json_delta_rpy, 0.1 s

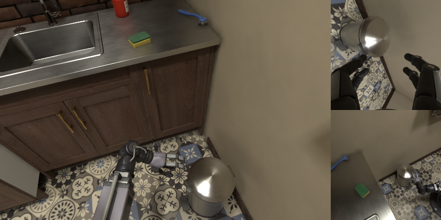R 426 378 554, 73 -28 -63, 59 -23 78, 85, tips 18 -51 147, 18 50 147, -18 50 147, -18 -51 147. Camera 324 18 1410, 13 64 -76, 96 -29 -7

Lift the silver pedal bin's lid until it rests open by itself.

{"arm": {"position": {"x": 0.2, "y": 0.0, "z": -10.3}}}
